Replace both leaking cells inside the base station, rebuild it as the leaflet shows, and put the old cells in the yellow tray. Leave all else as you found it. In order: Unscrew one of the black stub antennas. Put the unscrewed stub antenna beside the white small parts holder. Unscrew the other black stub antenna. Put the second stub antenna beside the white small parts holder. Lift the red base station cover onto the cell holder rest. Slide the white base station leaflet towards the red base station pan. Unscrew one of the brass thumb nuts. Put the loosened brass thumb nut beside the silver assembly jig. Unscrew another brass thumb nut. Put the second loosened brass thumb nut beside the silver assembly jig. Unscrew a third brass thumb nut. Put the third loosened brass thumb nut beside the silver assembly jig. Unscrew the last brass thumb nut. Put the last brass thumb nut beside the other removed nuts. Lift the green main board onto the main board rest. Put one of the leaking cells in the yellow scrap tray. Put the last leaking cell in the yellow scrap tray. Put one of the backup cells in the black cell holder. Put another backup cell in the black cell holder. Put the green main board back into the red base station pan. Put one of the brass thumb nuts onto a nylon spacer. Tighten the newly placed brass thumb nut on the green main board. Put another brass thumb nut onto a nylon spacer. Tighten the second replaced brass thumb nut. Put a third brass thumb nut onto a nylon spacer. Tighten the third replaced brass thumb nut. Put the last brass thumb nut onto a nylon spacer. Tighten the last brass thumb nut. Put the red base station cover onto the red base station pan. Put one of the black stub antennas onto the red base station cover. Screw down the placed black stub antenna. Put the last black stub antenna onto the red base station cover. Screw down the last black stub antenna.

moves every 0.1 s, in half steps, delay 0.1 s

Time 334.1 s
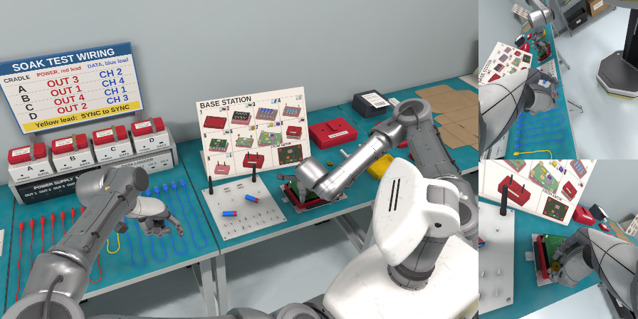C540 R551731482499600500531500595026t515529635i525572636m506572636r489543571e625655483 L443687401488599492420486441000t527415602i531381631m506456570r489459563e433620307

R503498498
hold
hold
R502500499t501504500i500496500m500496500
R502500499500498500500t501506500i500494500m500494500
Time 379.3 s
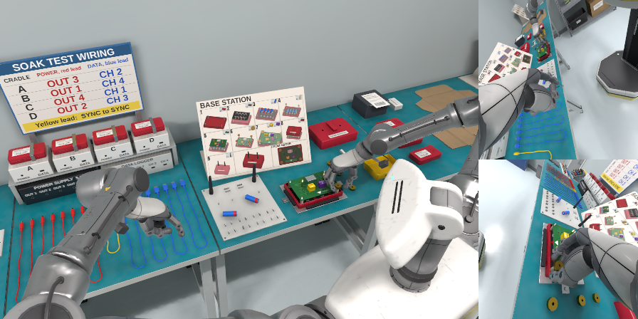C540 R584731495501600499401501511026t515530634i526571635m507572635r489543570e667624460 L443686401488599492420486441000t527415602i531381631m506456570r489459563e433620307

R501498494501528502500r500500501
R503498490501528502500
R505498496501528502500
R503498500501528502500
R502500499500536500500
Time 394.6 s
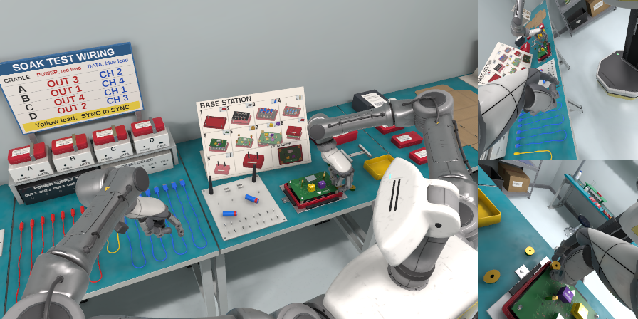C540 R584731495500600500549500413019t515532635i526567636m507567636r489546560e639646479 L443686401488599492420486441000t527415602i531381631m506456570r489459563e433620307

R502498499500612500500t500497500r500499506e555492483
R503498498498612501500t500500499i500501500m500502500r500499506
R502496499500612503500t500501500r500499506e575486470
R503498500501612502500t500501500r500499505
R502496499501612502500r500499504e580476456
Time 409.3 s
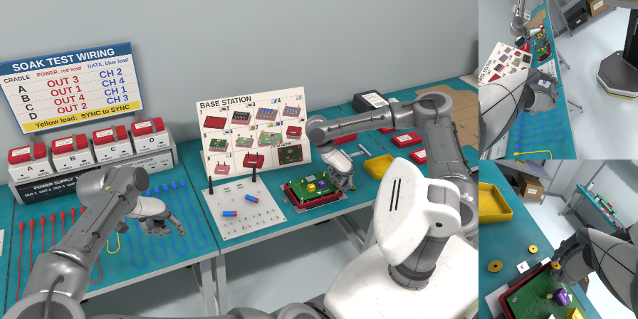C540 R584730495500600500575500434014t516535634i526565635m507565634r488547560e636648480 L443686401488599492420486441000t527415602i531381631m506456570r489459563e433620307

Rt499510497
Rt499510497
Rt499510497
Rt499510497
R502492499t499510497
R502486499t499510497
R500488497t499510497
Rt499511497
Rt499511497
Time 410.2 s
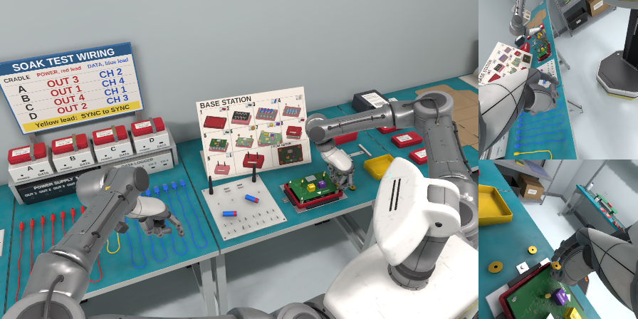C540 R584728495500600501575500434014t516534634i526565635m507565634r488547560e637647480 L443686401488599492420486441000t527415602i531381631m506456570r489459563e433620307

Rt499511497
Rt498510497
Rt498511497
Rt498511497
Rt498511497
R504498499t498511496
Rt498511496
Rt498510497
Rt498510497
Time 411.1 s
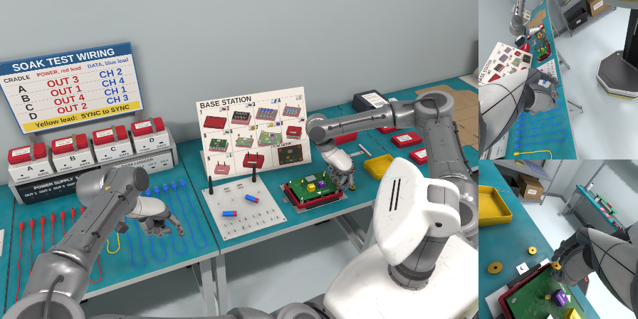C540 R584728495500600500575500434014t516535633i526565635m507565634r488547560e637647480 L443686401488599492420486441000t527415602i531381631m506456570r489459563e433620307

Rt498510497
Rt498510497
R502486499500506500500t498510497
R502460499500518500500t498510497
R506446505500540500500t498510497
R517454515500568500500t498510497
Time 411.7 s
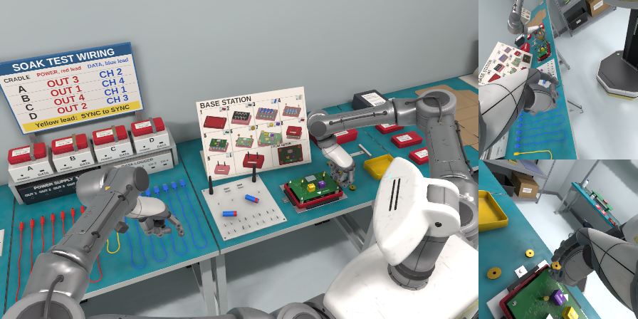C540 R585722495500600501565500424014t516534633i526565635m507565634r488547560e639644479 L443686401488599492420486441000t527415602i531381631m506456570r489459563e433620307

R527472525500590500500t498510497e536486487
R533490530498598501500t498510497e545492486
R534498531498600501500t498510497m500493497e552498482
R534502531498600501500t498510497e557500479
R534502531500600500500t498510497e562494472
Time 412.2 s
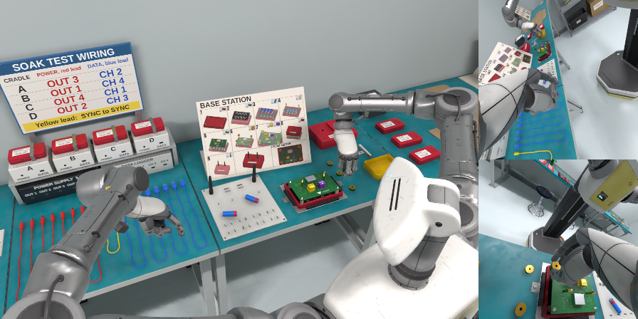C540 R591719502501600500495500400014t516534633i526565635m507564634r488547560e649642475 L443686401488599492420486441000t527415602i531381631m506456570r489459563e433620307

R534500531501600502500t498510497i499496498
R534500531501600502500t498510497
R535502529501600502500t498511497
R533504530501600502500t498510497i499496499e567486453
R533510530501600502500t498510497e562484452
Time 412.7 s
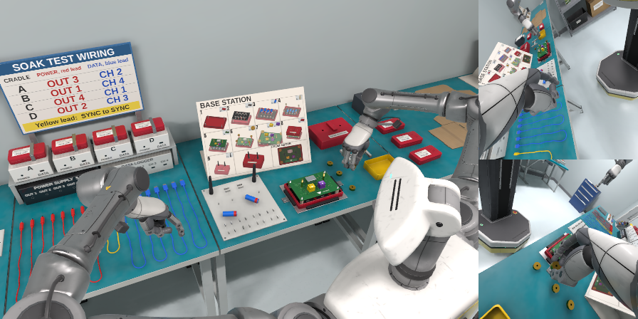C540 R600720511501600499414500450014t516534633i526565635m507564634r488547560e670639464 L443686401488599492420486441000t527415602i531381631m506456570r489459563e433620307

R531530527501588502500t498510497e548492460
R522560518501564502500t498510497e523508484
R513578510503538500500t498510497e504518502
R505574504503518500500t498510497e491522515
R502558499t497510497e488518514
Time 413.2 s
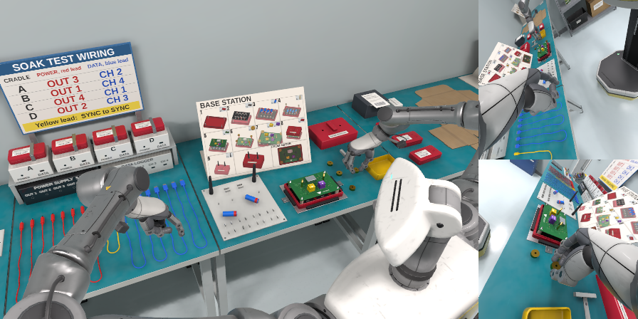C540 R605734516500600499400500498014t516534633i526565635m507564634r488547560e676641460 L443686401488599492420486441000t527415602i531381631m506456570r489459563e433620307

R499540496t497510497
R500522497t497508498i499497499m499494498
R502508496t497506499i500498500m499495498
Rt497506499
Rt497506498m500496498
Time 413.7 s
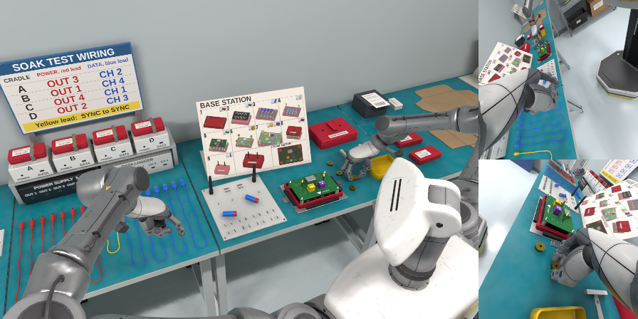C540 R605740515500600499400500498014t516534634i526565635m506564634r488547560e675642461 L443686401488599492420486441000t527415602i531381631m506456570r489459563e433620307

Rt497508498i499498499
Rt498504499i499499499m500497499
Rt500501500i500499500m500499500
R502498499t500499500i500501500m500501500
R500496500t500499500
R500486500t500499500i500501500m500501500
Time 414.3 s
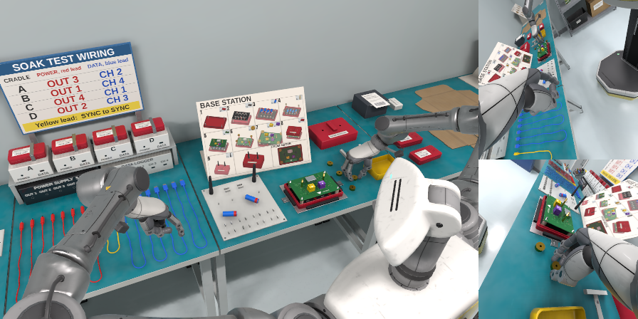C540 R605740515500600499400500498017t516532634i526566635m506565634r488547560e675642461 L443686401488599492420486441000t527415602i531381631m506456570r489459563e433620307

R500464497t500499500i500501500m500501500
R494440495t499495500i500505500m500505500
R481426492i500508500m500507500r500498505
R460422488500504500500i500506500m500506501r501497507
R437428481500514500500t500499500r501497507
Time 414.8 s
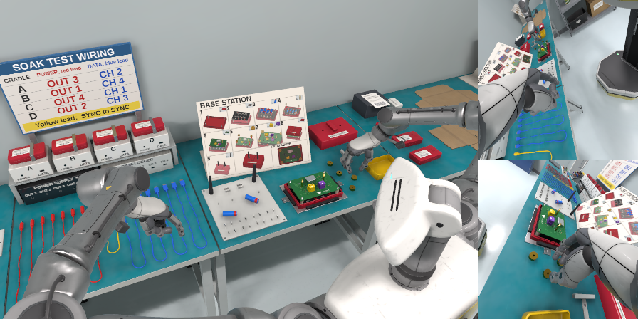C540 R601726514500600500400500499029t515527634i526573635m506572635r489545565e677638458 L443686401488599492420486441000t527415602i531381631m506456570r489459563e433620307

R426446479500526500500r500499506e486470501
R433470481500540500500m501501500r500500504e484470502
R441486483500548500500
R445494482501552502500r500500501
R448498482501552502500
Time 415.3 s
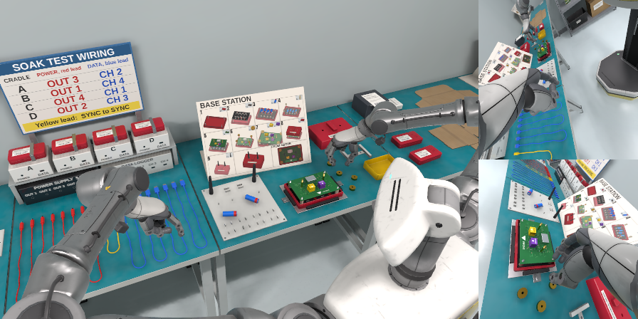C540 R584718511501600499406501534030t515527634i526574635m507574635r489544571e674632458 L443686401488599492420486441000t527415602i531381631m506456570r489459563e433620307

R450500481501552502500e488522517
R450502481501552502500e490540523
R443502481503562500500e473548536
R428502480503578500500
R427512481502576503500
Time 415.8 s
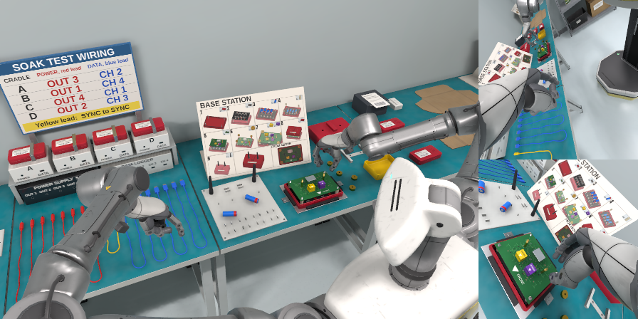C540 R571718507501600499431502573030t515527634i526574635m507574635r489544571e671638463 L443686401488599492420486441000t527415602i531381631m506456570r489459563e433620307

R442530484502560503500
R467544490503538500500
R488548494
R500540497500504500500
R503532498
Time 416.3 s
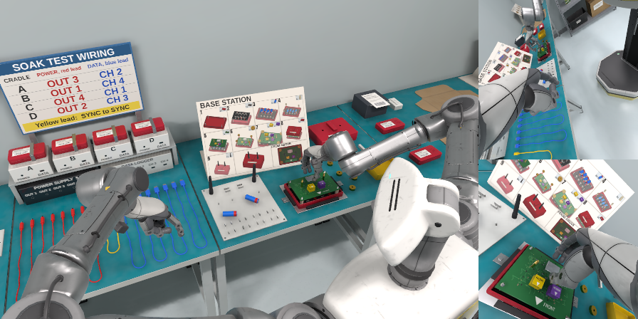C540 R561728504500600500464500593030t515527634i526574635m507574635r489544571e655648474 L443686401488599492420486441000t527415602i531381631m506456570r489459563e433620307

R503520500
hold
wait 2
Rt500502500i499498500m500498500
Rt501505500i499496500m500495500
Ri500496500
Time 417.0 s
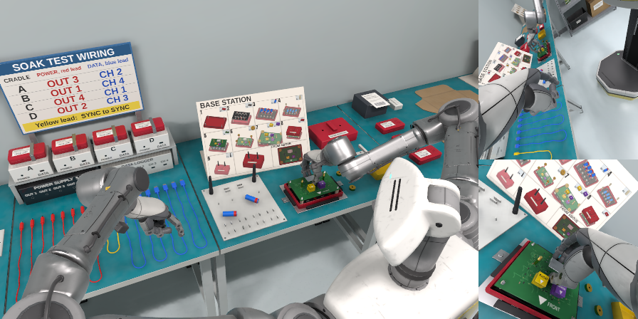C540 R561731504500600500464500593029t515528634i526573635m507573635r489544571e655650474 L443686401488599492420486441000t527415602i531381631m506456570r489459563e433620307

Rt501504500i500496500m500495500
Rt500501500i500495500m500495500
Ri500499500m500499500
Rt501515496i499495498m499494497r500500499
Rt503528490i498489496m499488494r500500497
Rt504534485i498484494m499484492
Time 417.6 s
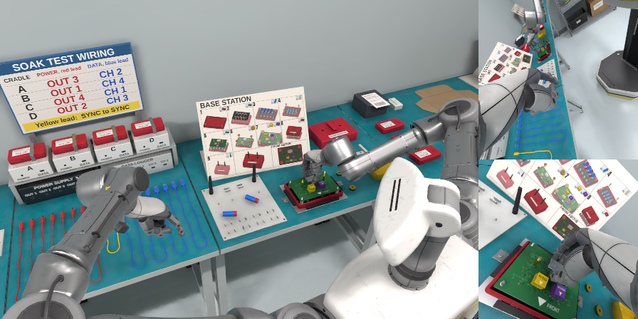C540 R561731504500600500464500593020t515532634i526568635m507568636r489544571e655650474 L443686401488599492420486441000t527415602i531381631m506456570r489459563e433620307

Rt503532486r500500497
Rt503532486i498483494m499483492r500500497
Rt503532487i497483494r500500497
Rt503532486r500501497
R499498498t503532486r500501497
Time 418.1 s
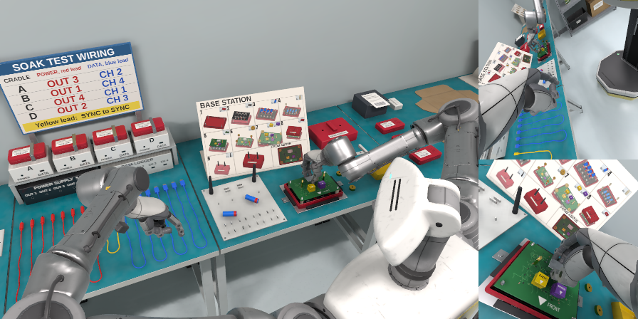C540 R561731504500600500464500593018t516534634i526568635m508568635r489544565e655650474 L443686401488599492420486441000t527415602i531381631m506456570r489459563e433620307

R498496497t503533486r500501497
R498490497t503533486r500501497
R499484498t503533486
R499480498t503533486r500501498e494484499
R499476498t503533486r500501499
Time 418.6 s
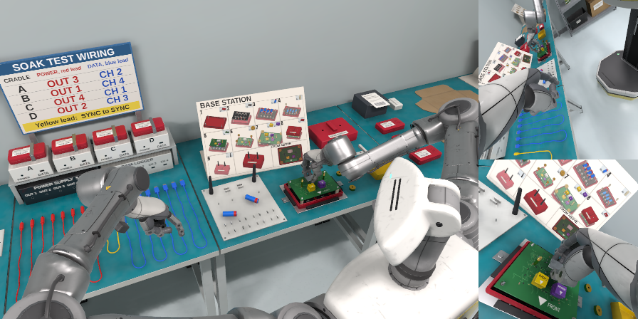C540 R561730504500600500464500593018t516534634i526568635m508568635r489545561e655649474 L443686401488599492420486441000t527415602i531381631m506456570r489459563e433620307

R499466498t503533486
R500456497t503533486
R502454499t503532486
R502460499t503532486
R502476499t503532486
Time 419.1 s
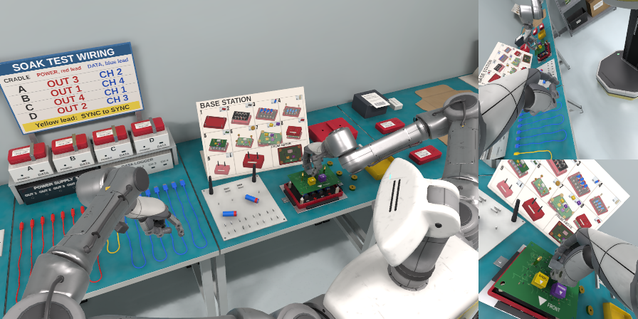C540 R560720504500600500464500593018t516534634i526568635m508568635r489546560e656643473 L443686401488599492420486441000t527415602i531381631m506456570r489459563e433620307

Rt503533486
Rt503532486
Rt503532486
R506498501t503532486
R521498517t503532486
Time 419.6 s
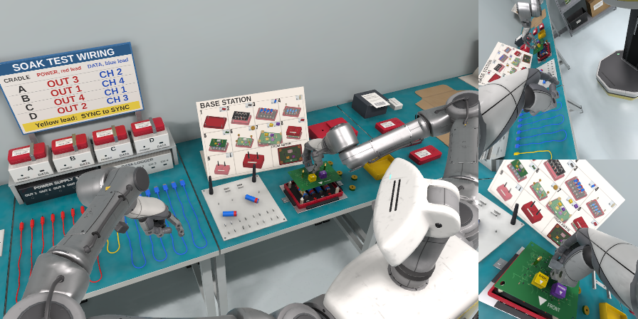C540 R561719504500600500464500593018t516534634i526568635m508568635r489546560e657643472 L443686401488599492420486441000t527415602i531381631m506456570r489459563e433620307

R538498536t503532486
R560498557t503532486
R575498571t503532486e543490474
R583500578t503532486e539490475
R583500578t503532486e536496477
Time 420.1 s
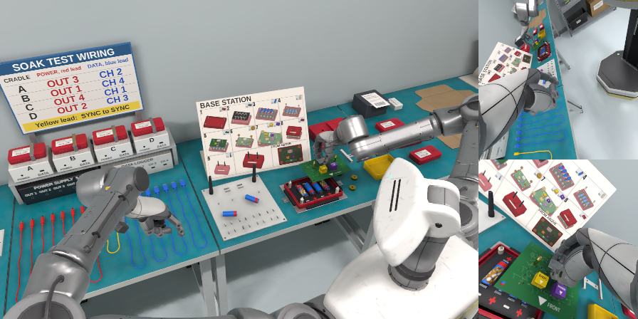C540 R576719519500600500463500593018t516534634i526568635m508568635r489546560e667641467 L443686401488599492420486441000t527415602i531381631m506456570r489459563e433620307

R581500579t503532486e527498482
R581498579t503532486e519496485
R581498579t503532486
R583498578t503532486
R583498578t503532486
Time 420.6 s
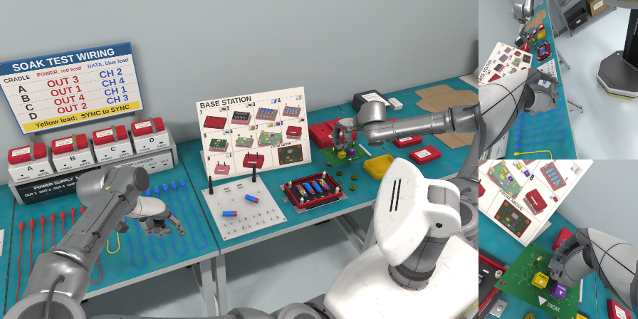C540 R597720540499600499463500593018t516534634i526568635m508568635r489546560e672640462 L443686401488599492420486441000t527415602i531381631m506456570r489459563e433620307

R579500576t503532486
R569510566t503532486
R552524551t503532486
R530544530t503532486
R513556510t503532486e483524518
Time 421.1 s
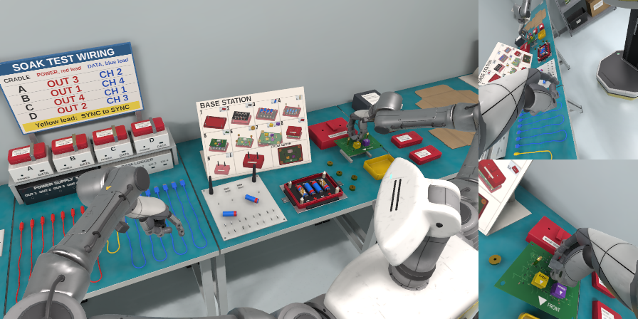C540 R613725556499600499463500593018t516534634i526568635m508568635r489546560e671643464 L443686401488599492420486441000t527415602i531381631m506456570r489459563e433620307

R502556499t503532486e484520515
R499544496502500499500t502532486
R499530496t502532486
R500518497t502532486
Rt502532486
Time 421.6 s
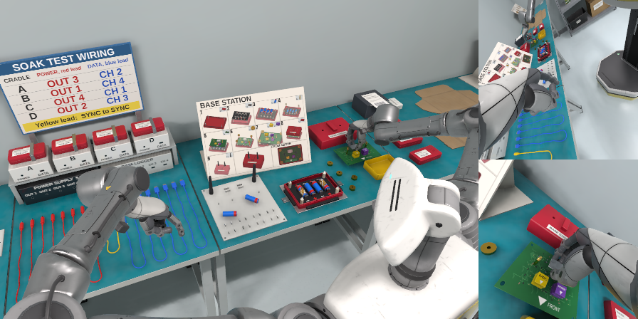C540 R613736556500600500463500593018t516534634i526568635m508568635r489546560e669648466 L443686401488599492420486441000t527415602i531381631m506456570r489459563e433620307

R500500497t502532486
Rt502532486
Rt502532486
Rt502532486
Rt502532486
Rt502532486
R498498497t502532486
Rt502532486
Rt502532486
Rt502532486
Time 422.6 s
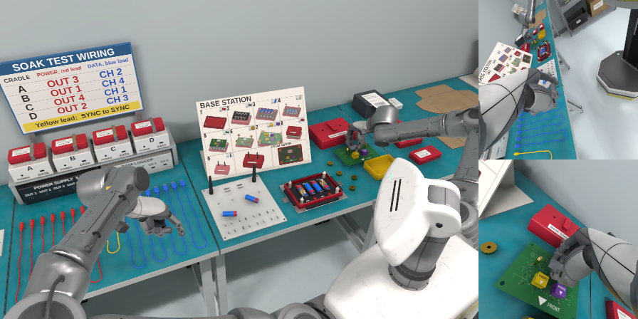C540 R613736556500600500463500593018t516534634i526568635m508568635r489546560e669648466 L443686401488599492420486441000t527415602i531381631m506456570r489459563e433620307

Rt502531488i498484495m498484493
Rt501515496i499492498m499492497
Rt500500499i499500500m501500500
R500496497t500500499i500501500m501500500
Rt500500499m500501500
R502480499i500501500
R502456499t500499500i500502499m500502499
R500432497t499497500i500505499m500505499
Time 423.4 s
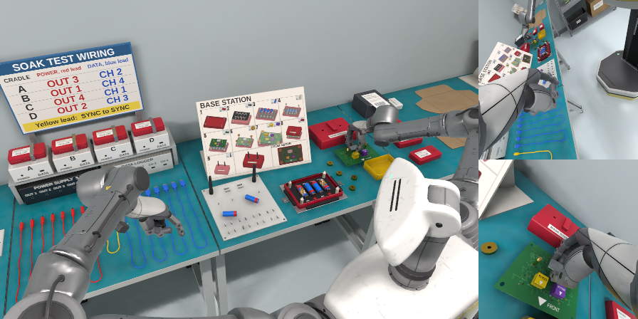C540 R613735556500600500463500593022t515531633i526570636m508570636r489546560e669647466 L443686401488599492420486441000t527415602i531381631m506456570r489459563e433620307

R499422496i500504500m500504500r500498504
R498430497t500497501r500497507
R499446498m499500501r500497507
R499468498m499500500r500499506
Rr500500504
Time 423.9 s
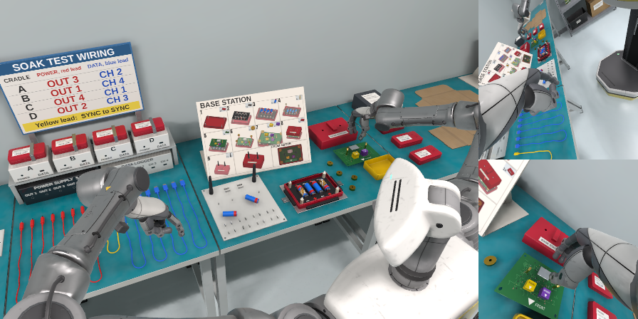C540 R613719556500600500463500593030t515527634i526574635m507574635r489543567e672641463 L443686401488599492420486441000t527415602i531381631m506456570r489459563e433620307

hold
Rr500500502
R500496497
Rt500499500i500502501m500499500
Rt498490502i498513503m499490494
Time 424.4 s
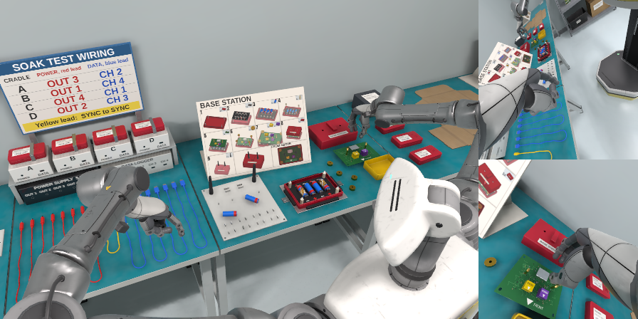C540 R613717556500600500463500593030t515527634i526574635m507574635r489543571e672640463 L443686401488599492420486441000t527415602i531381631m506456570r489459563e433620307

Rt496477502i496526502m499479475
Rt495469499i495532498m500475455
Rt496474497i496524497m499487461
Rm501495477
Ri495504498m501498491
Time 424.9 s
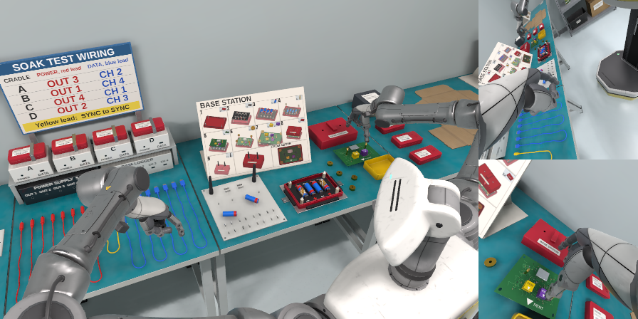C540 R613717556500600500463500593072t509492634i520612635m506547587r489543571e672640463 L443686401488599492420486441000t527415602i531381631m506456570r489459563e433620307

Rm501500494
Rt500501500i497499500
R492498486501490502500t501505500i500498500
R479500466502474503500t501508501i500495500m500500499
R463500443502454503500t502509500i500493499
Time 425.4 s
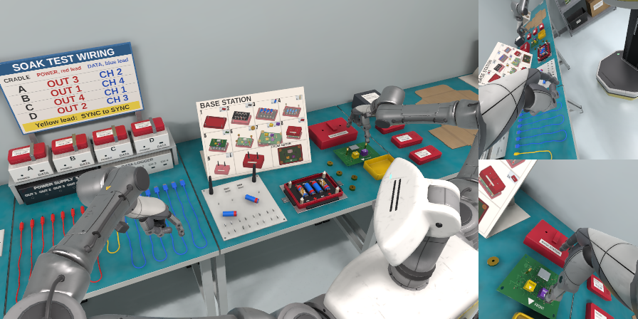C540 R611718553499600501456499590063t510496634i516603637m507547581r489543571e673640461 L443686401488599492420486441000t527415602i531381631m506456570r489459563e433620307

R447500422502438506500t502510500i500496498e510488490
R437500412502426509500t502510500i500497498
R433500407502422509500t502510500i500496499
R433500407502422509500t502511500i500492500
R433500407502422509500t502511500i500490500
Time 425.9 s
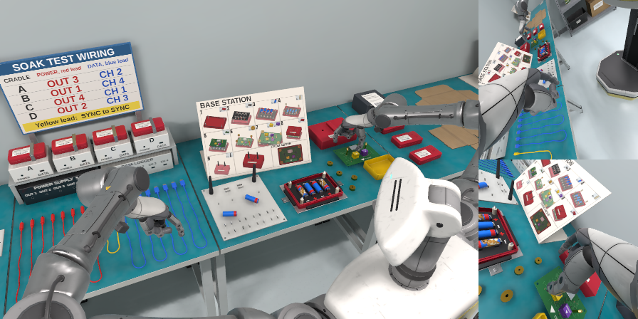C540 R595718532493600502412493547043t512512634i516594635m507547580r489543571e676639459 L443686401488599492420486441000t527415602i531381631m506456570r489459563e433620307

R432500406500422510500t502510500i500489500
R432500406500422510500t502509500i500489500
R435502409501424507500t501507500i500489500e465524533
R438506414501428507500t501506500i500490500e459522535
R450518432499442506500t501506500i500490500e459528535
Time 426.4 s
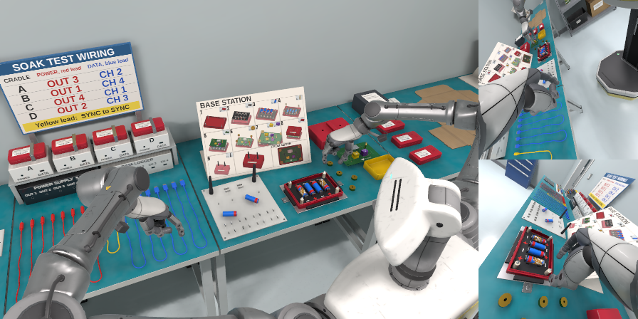C540 R578719509487599498403487481021t514525634i516577635m507547580r489543571e671644464 L443686401488599492420486441000t527415602i531381631m506456570r489459563e433620307

R467538455498462504500t501507500i500496500e465532530
R484546477498480504500t500502500i500496500e473526521
R494540489t501503500i500496500e483520513
R500522497i500496499e491514507
R500508497t501514496i502486496m500500498r500501498e494508505
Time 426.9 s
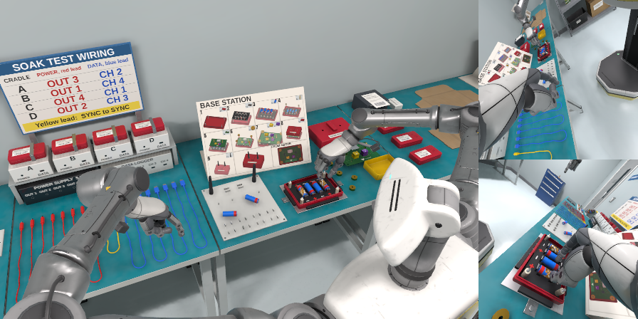C540 R574729503485599494408484464011t515531634i517569635m507547580r489543571e666649469 L443686401488599492420486441000t527415602i531381631m506456570r489459563e433620307

Rt500501500i500499500m500501500r500501500e495504504
Rt500506499i501495499m500500499r500500499
Rt501515495i502486495m500500497r500500497
Rt499500500i499500500m500500501r500500501
Rt498491503i498510503
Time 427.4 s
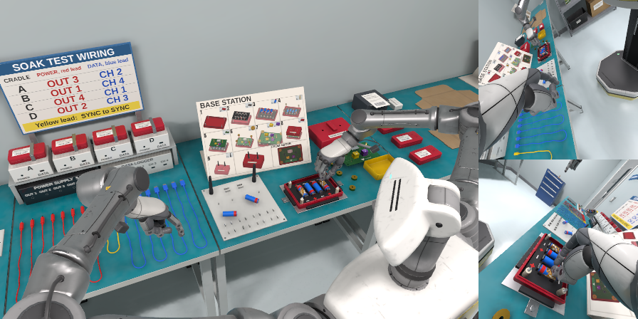C540 R573729503485599494408484464000t518544631i518557632m507547577r489544569e666649469 L443686401488599492420486441000t527415602i531381631m506456570r489459563e433620307

Rt498489503
hold
R503508498
R503522498
R503530498
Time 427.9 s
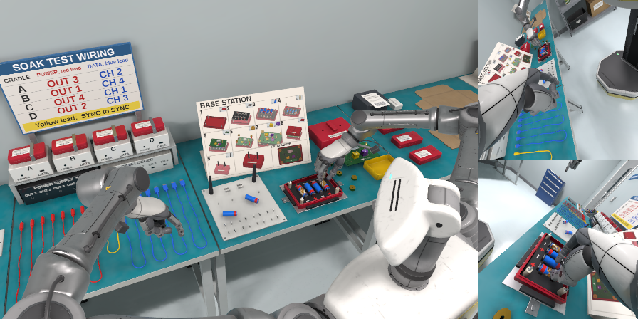C540 R574731503485599494408484464009t516533634i516568635m507547580r489544572e666650469 L443686401488599492420486441000t527415602i531381631m506456570r489459563e433620307

R502524499
R502518499
R502516499
R502512499
R500506497499498498500
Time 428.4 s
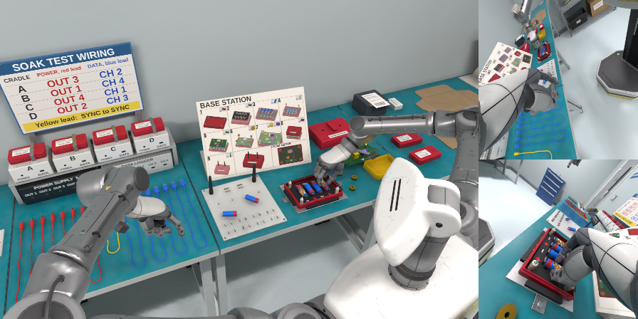C540 R574736503485599494408484464008t516533634i517567635m507547580r489544572e665653470 L443686401488599492420486441000t527415602i531381631m506456570r489459563e433620307

Ri500502500
hold
Ri500503501
Rt500499501i499503501
Ri499504501
Rt500502500i499503500
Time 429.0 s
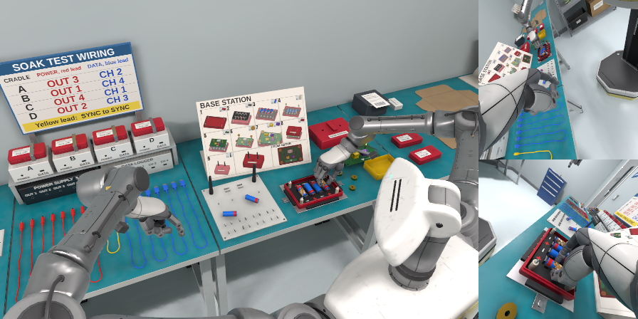C540 R574736503486599494408484464008t516533634i517567635m507547580r489544572e664653470 L443686401488599492420486441000t527415602i531381631m506456570r489459563e433620307

Rt501505500
Ri500502500
Rt501504500
Rt500503499i500498500r500500499
Rt501510496i501490497m500500497r500500497
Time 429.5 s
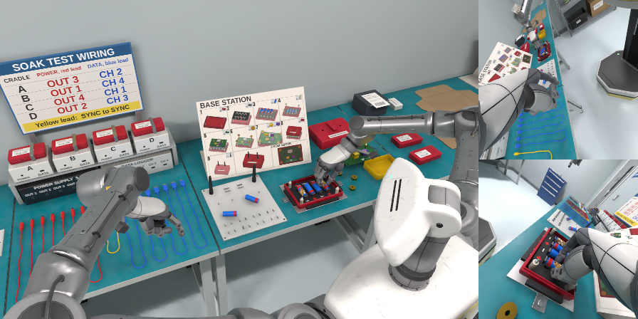C540 R574736503486599494408485463005t516537635i517568635m507547580r489544572e664653470 L443686401488599492420486441000t527415602i531381631m506456570r489459563e433620307

Rt502517494i503483495
Rt502518493i503483494m500500496r500500497
Rt501518494m500500497r500500497
Rt501518494m500500497r500500497
Rt501517494m500500497r500500497
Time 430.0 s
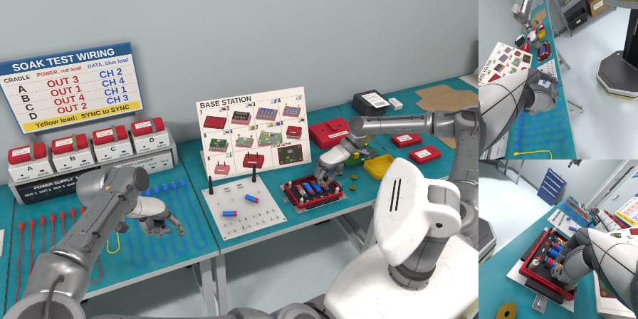C540 R574737503486599494408484464002t517538634i517566635m507548576r489544567e664653470 L443686401488599492420486441000t527415602i531381631m506456570r489459563e433620307

Rt501517494m500500497r500501497
R500498497t501517494m500500497r500501497
R500490497t501517494m500500497r500501497
R500486497t501517494m500500497r500501497
R500482497t501517494m500500497
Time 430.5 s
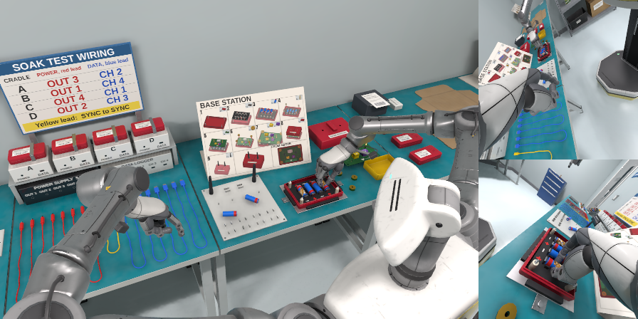C540 R574736503486599494408484464002t517538634i517566635m507548571r489545562e665652470 L443686401488599492420486441000t527415602i531381631m506456570r489459563e433620307

R500478497t501517494m500501497r500501499
R500472497t501517494
R502470499t501517494
R502470499t501517494
R502478499t501517494
